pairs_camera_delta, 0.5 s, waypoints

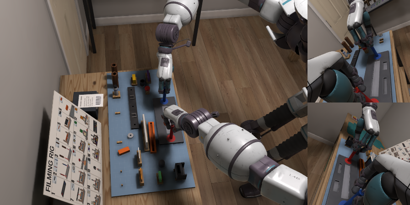R 53 -66 1377, -3 67 74, -19 73 -66, 3, tips 21 46 153, 34 70 154, 8 68 154. L 81 103 1244, -7 55 83, 60 69 -41, 3, tips 22 -46 153, 33 -68 155, 9 -71 155. Base. Camera 1167, 1 -61 -79

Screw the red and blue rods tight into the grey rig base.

R: position x=+2 y=+0 z=-1 rotation rx=-0.5 ry=+16.9 rz=+22.6 grip=-3 thumb thumb_x=+1 thumb_y=+9 thumb_z=-3 index index_x=-1 index_y=-5 index_z=-2 middle middle_x=+0 middle_y=-4 middle_z=-2 | L: position x=-3 y=+1 z=-2 rotation rx=+0.0 ry=+17.0 rz=+22.3 grip=-3 thumb thumb_x=+1 thumb_y=-12 thumb_z=-4 index index_x=-1 index_y=+6 index_z=-2 middle middle_x=+0 middle_y=+6 middle_z=-3 | base forward=+0 left=+0 turn_left=+0.0
